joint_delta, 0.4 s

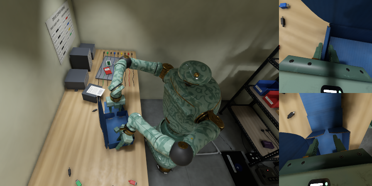R joints 116 28 -90 94 -121 115 124, 548 -113 947, 4 -1 -100, -99 10 -4, 50. L joints 123 20 -115 105 -139 87 55, 598 89 880, 55 12 -83, -13 -96 -23, 22. Torso joints 196. Base. Camera 696 425 1714, -34 -60 -73, -91 40 10

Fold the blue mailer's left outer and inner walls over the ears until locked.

R501500500500500501500500 L510501497514477506515515 B500500500
